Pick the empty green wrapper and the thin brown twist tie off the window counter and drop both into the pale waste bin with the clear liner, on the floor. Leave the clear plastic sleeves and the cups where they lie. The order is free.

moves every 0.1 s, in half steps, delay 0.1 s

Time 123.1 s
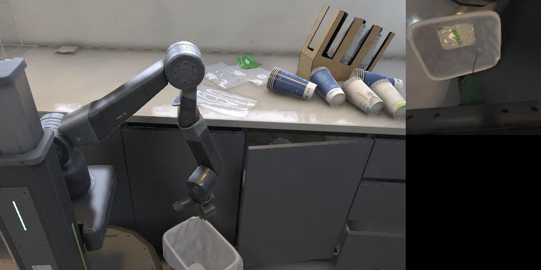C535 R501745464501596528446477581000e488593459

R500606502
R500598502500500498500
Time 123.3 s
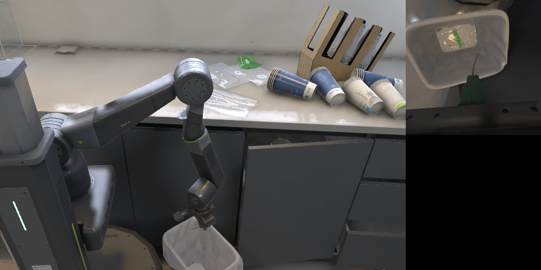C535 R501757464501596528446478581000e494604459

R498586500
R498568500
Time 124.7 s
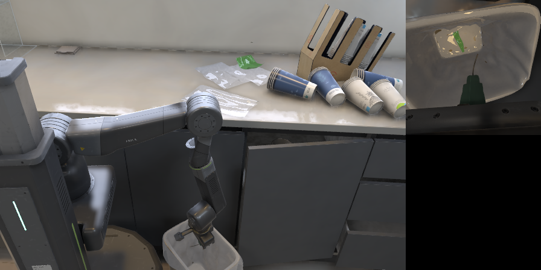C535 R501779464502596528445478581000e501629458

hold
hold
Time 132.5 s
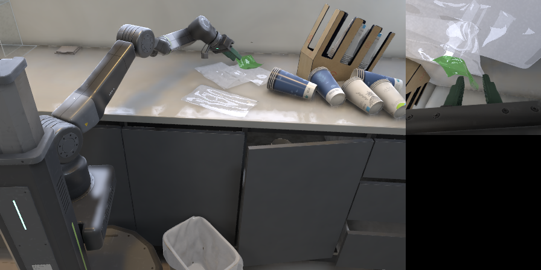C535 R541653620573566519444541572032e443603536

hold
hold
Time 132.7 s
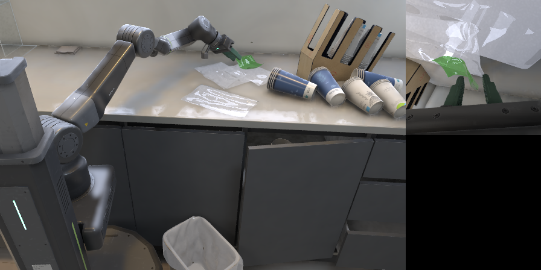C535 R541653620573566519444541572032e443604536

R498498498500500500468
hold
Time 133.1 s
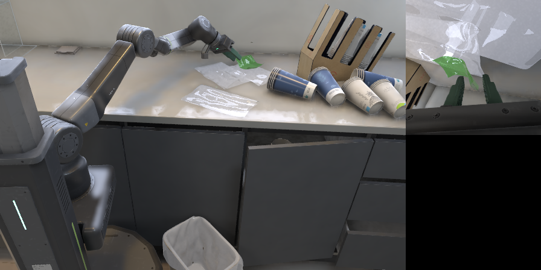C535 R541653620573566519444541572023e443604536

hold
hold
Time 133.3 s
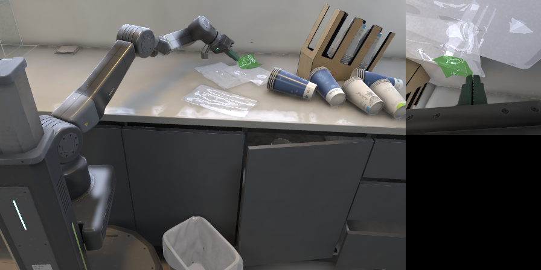C535 R541653620573566519444541572001e443604536

hold
hold
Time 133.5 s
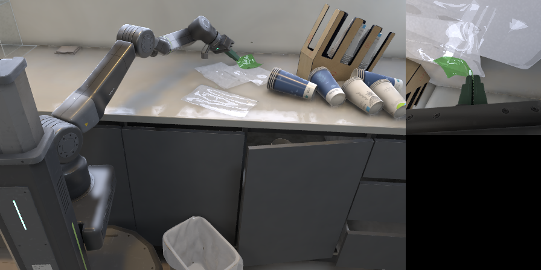C535 R541653620573566519444541572001e443604536

R497478495
R495456491
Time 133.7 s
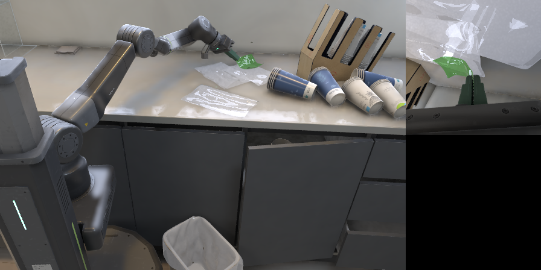C535 R541652620573566519444541572001e443604536

R495434483
R494422477
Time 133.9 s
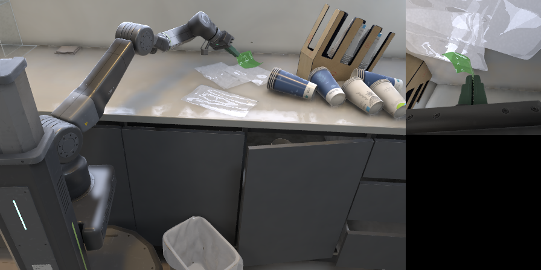C535 R540647619573566519444541572001e443601535

R491410468
R488410461
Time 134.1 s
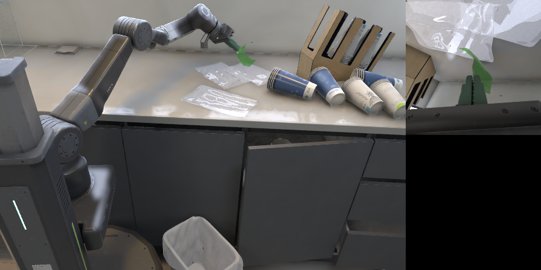C535 R540637616573566519444541572001e442596533

R489420459
R490434464
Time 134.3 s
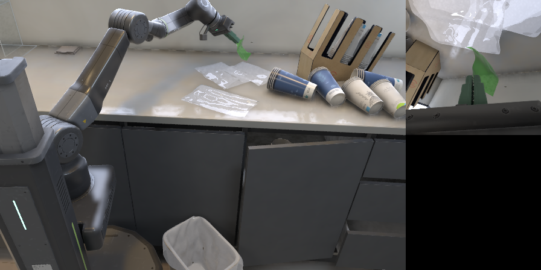C535 R539628612573566519444541572001e440589529

R493454472
R494468479
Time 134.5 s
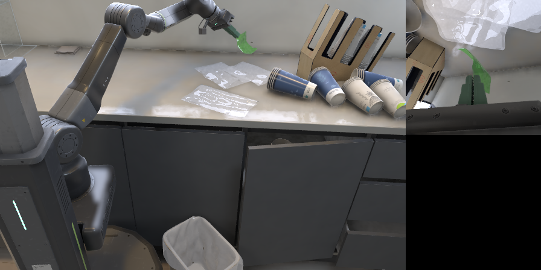C535 R538621608573566519444541572001e439583525

R496484489
hold
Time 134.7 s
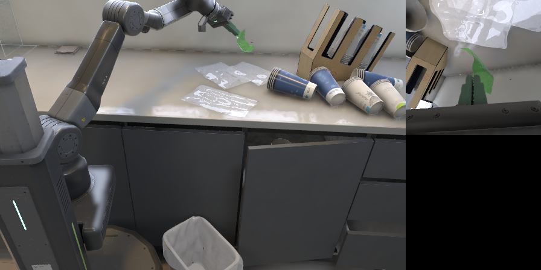C535 R537619606573566519444541572001e438581523

hold
hold
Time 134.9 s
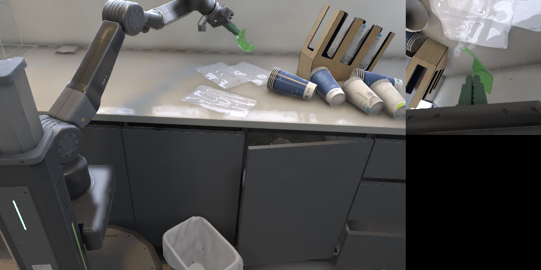C535 R537619606573566519444541572001e438580523

hold
R494496479
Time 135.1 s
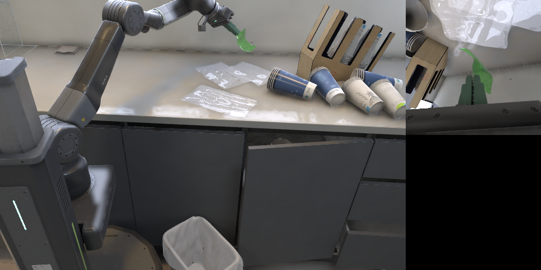C535 R537619606573566519444541572001e438580523

R489496458502500502500
R485492436503500505500
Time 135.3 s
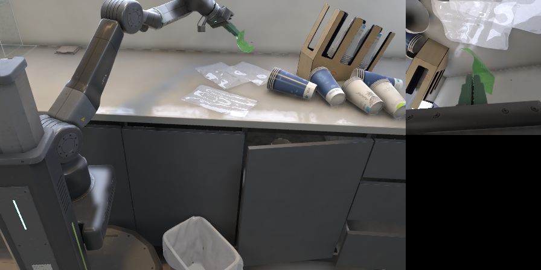C535 R537619604573566519444541572001e437578522

R480496419501500506500
R475498400500500510500
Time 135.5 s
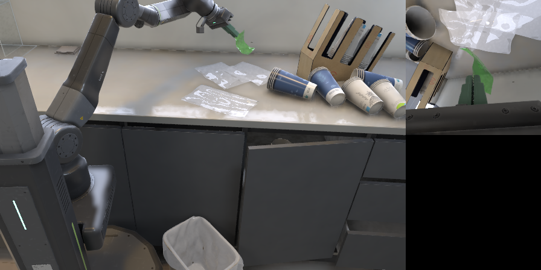C535 R535618596571567520443539573001e436572516

R471498389502500513500
R469496385502502513500
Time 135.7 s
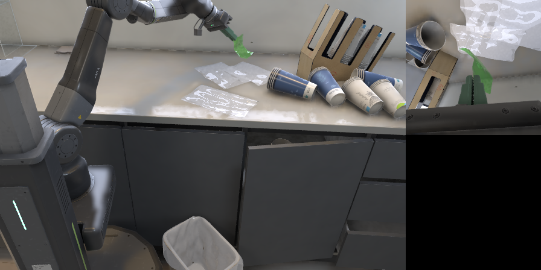C535 R532619585568570520441536573001e433564508

R467498385502502514500
R469498385502502514500
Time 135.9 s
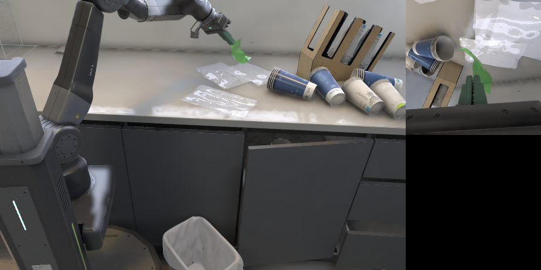C535 R529618572565573520440533573001e429556498

R470498383502500514500
R470498383501500516500
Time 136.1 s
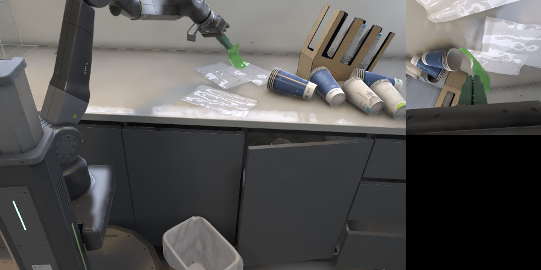C535 R526618559561576521439529574001e426550489

R469498385501502518500
R467498387501502518500
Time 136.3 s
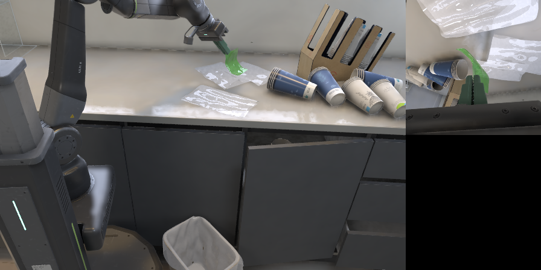C535 R523618546556580522437525574001e422546481

R467498387501502516500
R469496385501502516500
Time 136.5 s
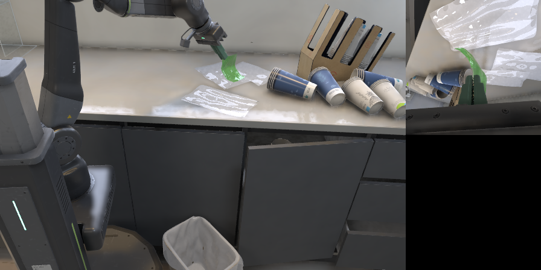C535 R519618534551583522436520574001e418543473

R469498385503502519500
R467502385503500519500
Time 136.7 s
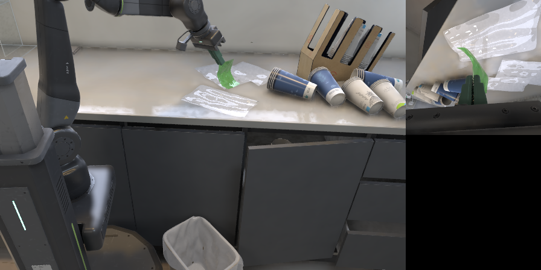C535 R516618521546586522435515575001e414541466

R467506387501500518500
R469514389501502518500
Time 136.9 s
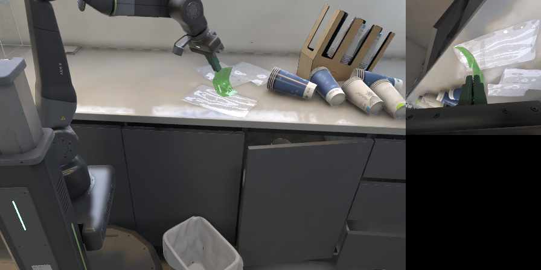C535 R513619508540589524434510575001e410539459

R471524389501502516500
R472536394501502516500
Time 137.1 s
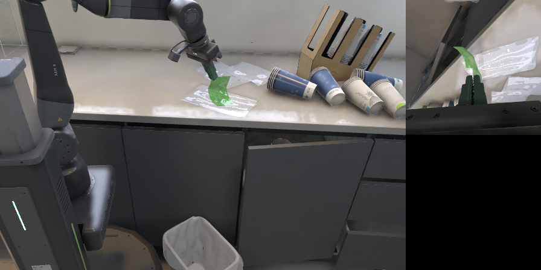C535 R509621496534591524434505575001e406538455

R471550400501500518500
R473566408501500518500
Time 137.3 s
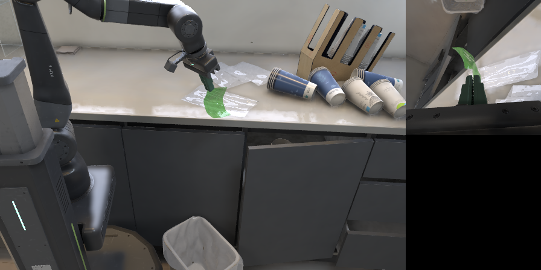C535 R506625484528593525434500576001e404538453

R476580417501502516500
R479592431502502514500
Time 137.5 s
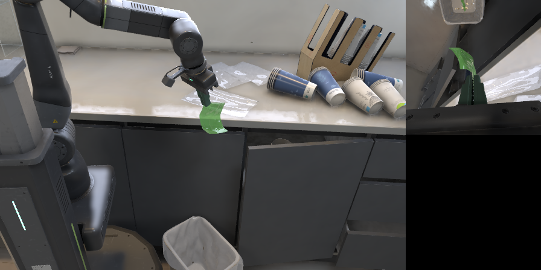C535 R504633474522594526435495575001e406538452

R483600446502500514500
R486606461500500514500
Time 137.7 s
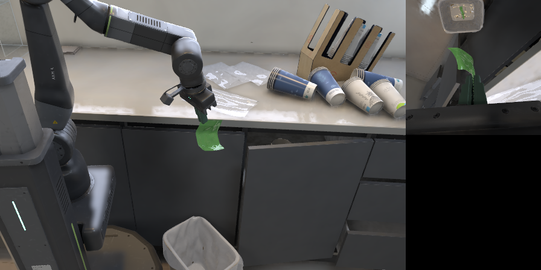C535 R501644467517595527435490576001e411539452

R489612472500502514500
R491614482502502513500
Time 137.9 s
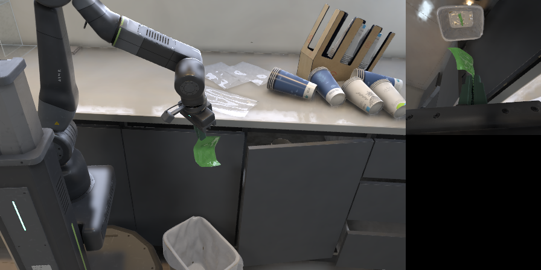C535 R500656463512596527436487576001e419540452

R493614491502500513500
R494616497500500510500
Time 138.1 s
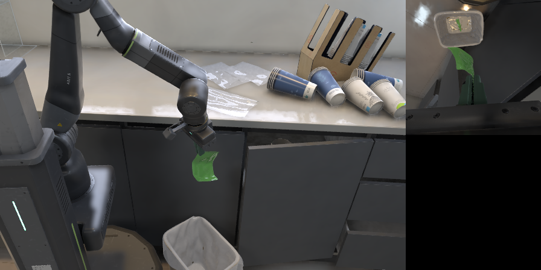C535 R500669461507596528437483576001e430543453

R496616499501500508500
R498614502
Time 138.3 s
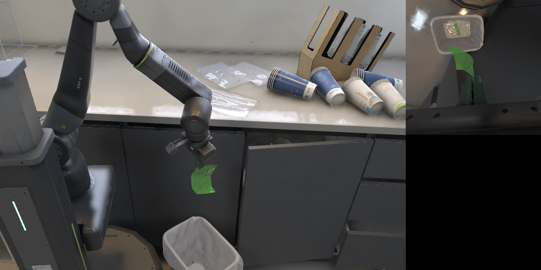C535 R499683461503596528438480576001e441548454

R500614502500502502500
R498614502
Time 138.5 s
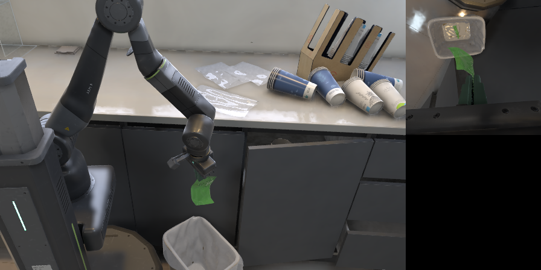C535 R499696461502596528438479576001e453555455

R500614502
R500614500
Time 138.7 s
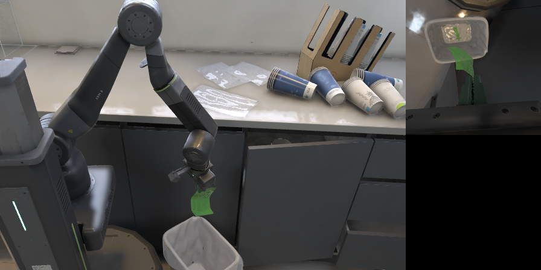C535 R499709461502596528439479576001e464563456

R498616500
R500614500
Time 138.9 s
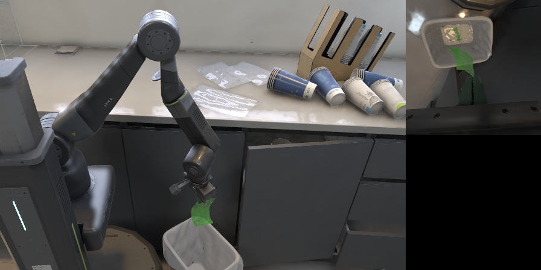C535 R499722461502596528439479576001e474572456

R500614502
R500614500
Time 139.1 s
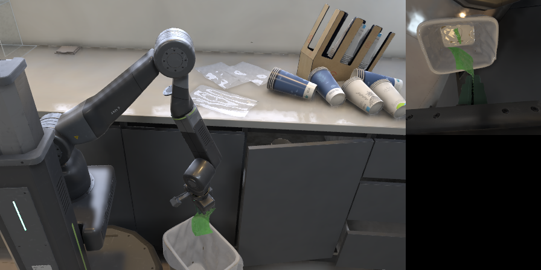C535 R500735461502596528439479576001e483583456

R498614500
R498604500
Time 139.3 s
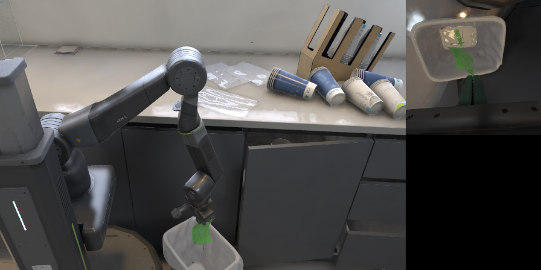C535 R500748461502596528439479576001e490595456

R500592502
R500576502
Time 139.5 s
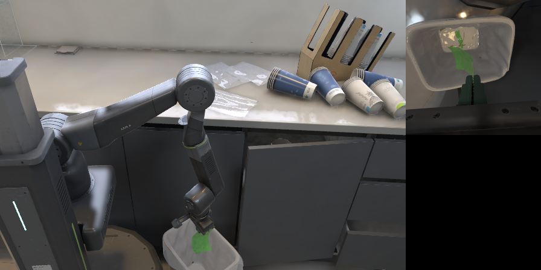C535 R500759461502596528439479576001e495607456

R500558500
R500538500
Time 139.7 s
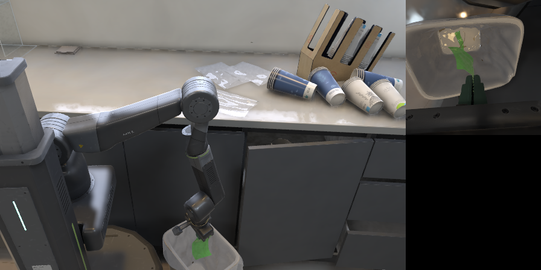C535 R500767462502596528439479576001e499616455

R498522500
R498510500
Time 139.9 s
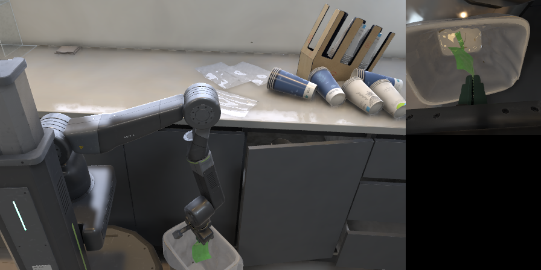C535 R500771462502596528439479576001e500620455

hold
hold
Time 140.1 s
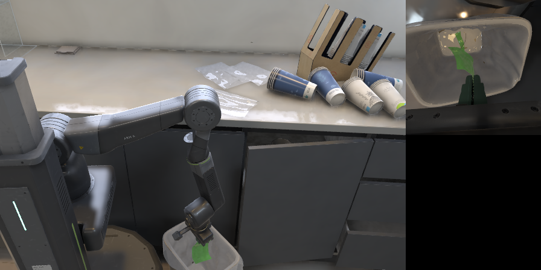C535 R500772462502596528439479576001e500622455

hold
hold
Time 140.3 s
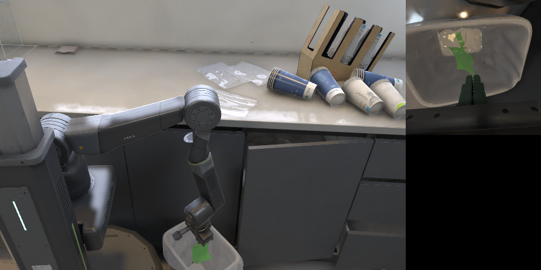C535 R500772462502596528439479576001e500622455

hold
R500500502
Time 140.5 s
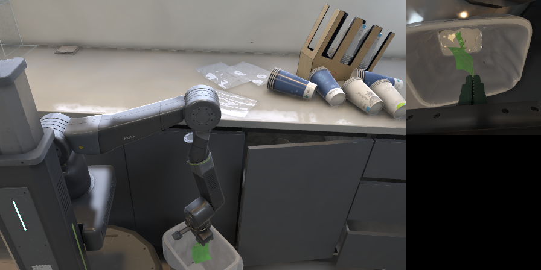C535 R500772462502596528439479576001e500622455

hold
R500500502
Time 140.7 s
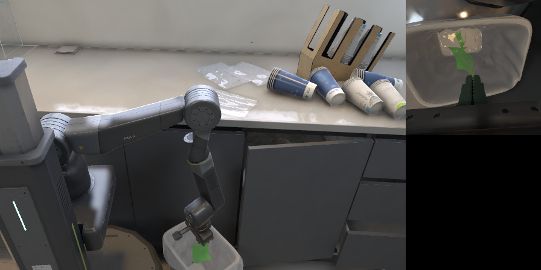C535 R500772462502596528439479576001e500622455

hold
hold
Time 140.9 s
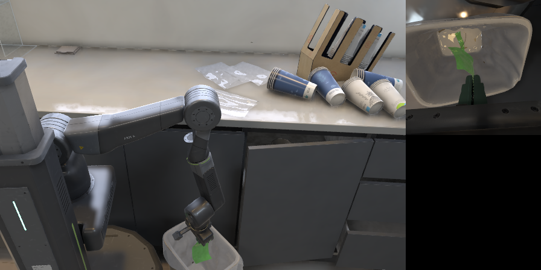C535 R500772462502596528439479576001e500622455

R500498500500500500540
R500498500500500500540
